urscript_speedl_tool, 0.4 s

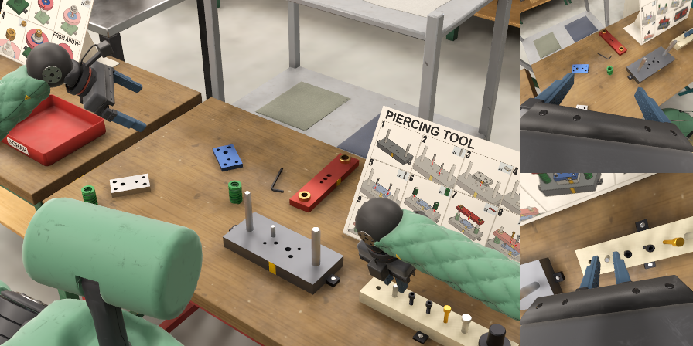R 221 1082 1100, 22 95 23, 73 0 -68, 24. L -298 839 1405, 71 65 27, 16 23 -96, 110. Camera 1149, -3 59 81, 100 4 0

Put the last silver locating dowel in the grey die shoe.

speedl(in_tool([-0.009, 0.001, 0.026, 0.00, 0.00, 0.00]), a=5) # right
rq_move(200) # right
speedl(in_tool([0.000, 0.000, 0.000, 0.00, 0.00, 0.00]), a=5) # left
rq_move(0) # left
